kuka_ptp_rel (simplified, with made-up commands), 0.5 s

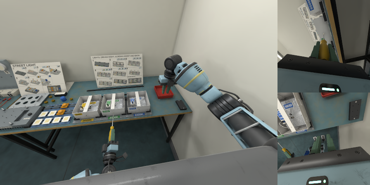R joints 75 30 -49 75 61 -109 33, 558 -258 218, 0 1 -100, 0 -100 -1, 20. L joints 24 30 -76 99 -75 -71 165, 407 122 45, 100 -1 0, 1 53 -85, 25. Torso joints 506. Base. Head -8 42. Camera 112 -12 638, 74 -10 -67, -14 -99 0

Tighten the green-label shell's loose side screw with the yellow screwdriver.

R: PTP_REL {A1 -0.05, A2 -0.04, A3 -0.04, A4 -0.11, A5 -0.02, A6 0.06, A7 -0.05}
L: PTP_REL {A1 1.34, A2 0.22, A3 -0.62, A4 -0.49, A5 1.36, A6 0.10, A7 0.97}
L: GRIP(0.4)
